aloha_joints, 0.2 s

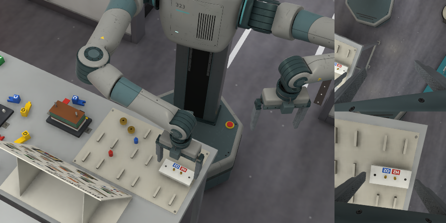R joints 94 3 -99 83 -85 82 -91, 595 94 912, 0 0 -100, 16 99 -1, 128. L joints 130 66 -110 124 111 -95 79, 449 362 1091, 0 0 -100, -39 92 0, 128. Torso joints 678. Base. Camera 1325 264 2279, -56 -17 -81, -31 95 2
[2.261, 1.156, -1.928, 2.169, 1.944, -1.654, 1.375, 1.00, 1.644, 0.053, -1.732, 1.452, -1.478, 1.426, -1.592, 1.00, 0.678, 0.000, 0.000, 0.000]

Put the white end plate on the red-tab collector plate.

[2.261, 1.157, -1.928, 2.169, 1.945, -1.654, 1.374, 1.00, 1.640, 0.051, -1.740, 1.454, -1.485, 1.411, -1.588, 1.00, 0.678, 0.000, 0.000, 0.000]
